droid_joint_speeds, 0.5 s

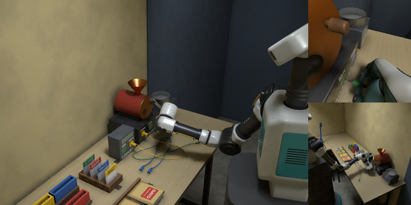R joints 21 22 82 -13 -87 115, 514 -487 861, 49 0 -87, -32 -93 -17, 2, tips 18 34 106, 18 57 108, 7 45 63, -10 43 56, -22 42 51. Torso joints 364. Base. Camera 224 895 1782, 19 -86 -47, -98 -22 0

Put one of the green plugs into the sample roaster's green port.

[0.06, -0.02, -0.07, -0.02, -0.01, -0.01, 1.00, 0.000, 0.000, 0.000, 0.000, 0.000, 0.000, 0.000, 0.000, 0.000, 0.000, 0.000, 0.000, 0.000, 0.000, 0.000, 0.000, 0.000, 0.000, 0.000]
